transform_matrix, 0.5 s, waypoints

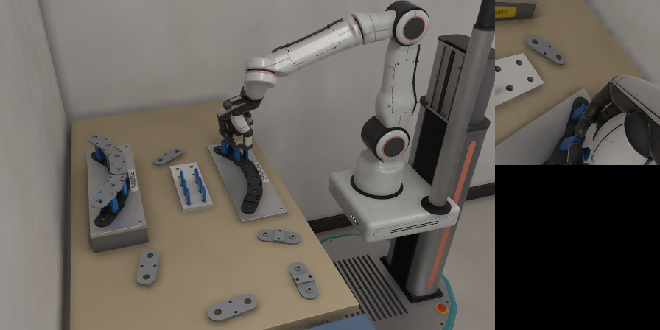R 506 -98 64, -10 12 -99, 39 -91 -16, 4, tips 24 48 155, 25 83 157, 9 63 91, -14 60 82, -31 58 74. Base. Camera 809 1116 828, -22 -81 -55, -96 27 0
matrix: 0.913 0.395 -0.102 0.506 0.406 -0.906 0.125 -0.098 -0.043 -0.155 -0.987 0.064; gripper: 0.004; thumb: 0.024 0.048 0.155; index: 0.025 0.083 0.157; middle: 0.009 0.063 0.091; ring: -0.014 0.060 0.082; little: -0.031 0.058 0.074
base: 0.000 0.000 0.000

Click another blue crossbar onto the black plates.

matrix: 0.912 0.398 -0.102 0.506 0.408 -0.906 0.114 -0.098 -0.047 -0.145 -0.988 0.056; gripper: 0.000; thumb: 0.025 0.053 0.152; index: 0.026 0.080 0.156; ring: -0.014 0.061 0.081; little: -0.030 0.058 0.074
